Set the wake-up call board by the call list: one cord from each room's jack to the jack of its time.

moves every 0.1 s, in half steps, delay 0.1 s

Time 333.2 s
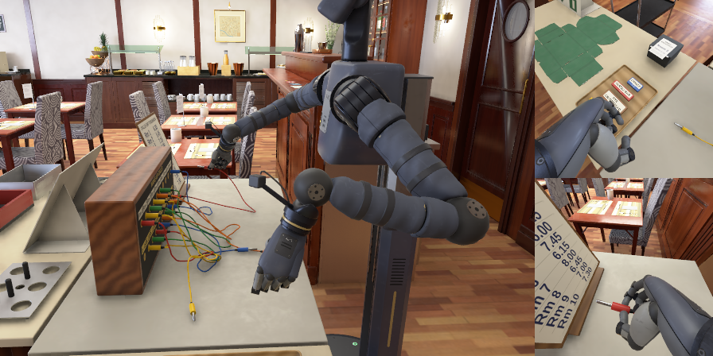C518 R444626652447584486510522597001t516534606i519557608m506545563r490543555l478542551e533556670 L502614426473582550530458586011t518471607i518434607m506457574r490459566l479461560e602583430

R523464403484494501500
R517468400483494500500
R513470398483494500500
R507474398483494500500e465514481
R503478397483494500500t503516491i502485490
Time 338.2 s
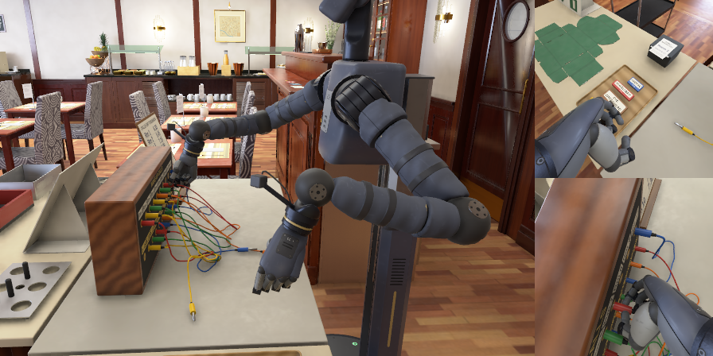C518 R421617568454564438495567574001t514535605i518558608m506545563r490543555l478542551e498572636 L503614426473582550530458586011t518471607i518434607m506457574r490459566l479461560e602583430

R484496498
R496498499
R506498500
R507498499
hold
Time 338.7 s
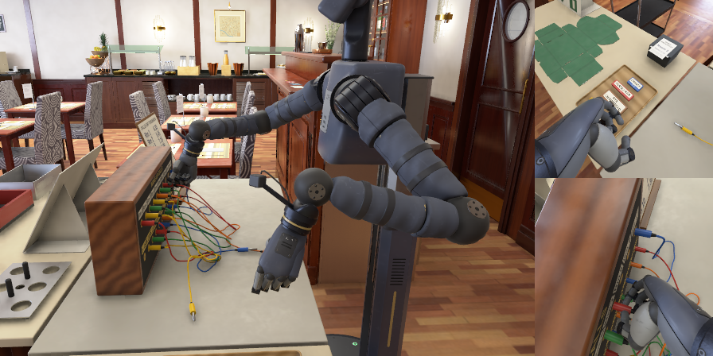C518 R421617568454564439495567574001t515535605i518558608m506545563r490543555l478542551e499573636 L502614426473582550530458586011t518471607i518434607m506457574r490459566l479461560e602583430

Rt504515492i504484490
R503498497t504517490i504482488
Rt503517490
hold
Rt502515492i503485490
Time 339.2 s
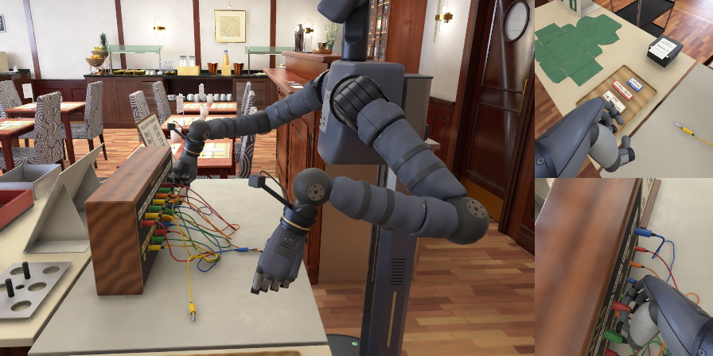C518 R421617568454564439495567574001t516535605i518558608m506545563r490543555l478542551e499573636 L502614426473582550530458586011t518471607i518434607m506457574r490459566l479461560e602583430

Rt501506497i501493496
Rt500499500i499500500
Rt500498500i499502500
Rt500497501i500503500
Rt500496500i500503499
Rt500494500i499506499m500499504r500498504l500499503
Rt501497500i499506499m500498507r500499503
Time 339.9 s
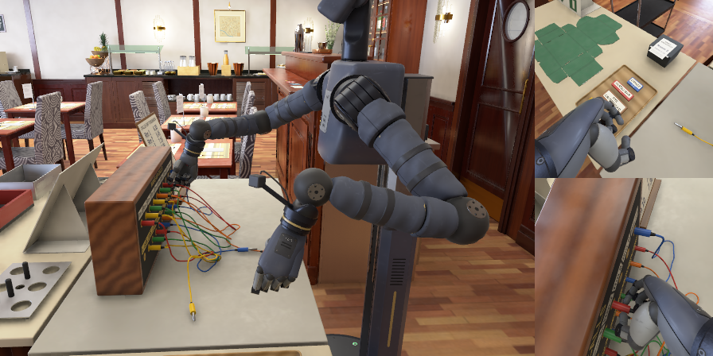C518 R421617568454564438495567574006t516532606i518561609m506545563r490543555l478542551e499572636 L502614426473582550530458586011t518471607i518434607m506457574r490459566l479461560e602583430

Ri499503500m500499509r500498507l501498506
Rr500499504l501499503
Ri500499500m500501504l501498503
Rm500501502r500500502l501499503
R501498501m500500502
